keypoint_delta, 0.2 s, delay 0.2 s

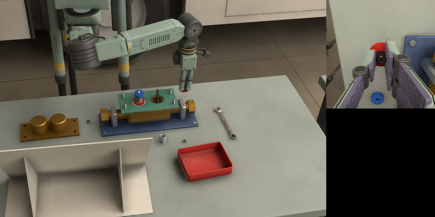R 110 1063 1392, -1 100 0, 20 0 -98, 12. Base. Camera 1130, 2 65 76, 100 -3 0

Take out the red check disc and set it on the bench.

R504542506502500496501500505 B500500500
